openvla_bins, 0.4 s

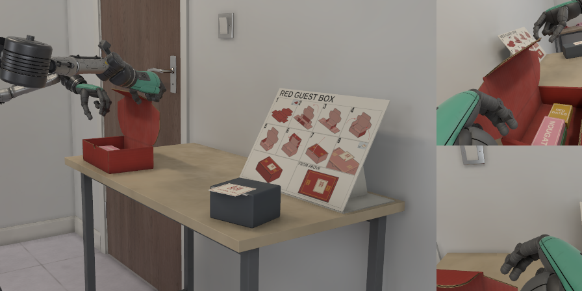R -211 -140 1686, -8 56 83, 90 -31 30, 31, tips 15 24 124, 24 70 125, 6 70 125, -10 40 66, -21 39 60. L -414 -107 1946, 20 92 -33, -92 30 27, 32, tips 15 -23 125, 23 -70 125, 6 -70 125, -10 -39 64, -21 -38 58. Base. Camera 1146, 1 -98 -18

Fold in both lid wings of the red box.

150 142 116 150 114 174 82 128 128 128 128 128 128 128 128 128 128 128 128 128 128 128 130 109 145 93 84 130 83 128 128 128 128 128 128 128 128 128 128 127 129 128 127 129 128 128 128
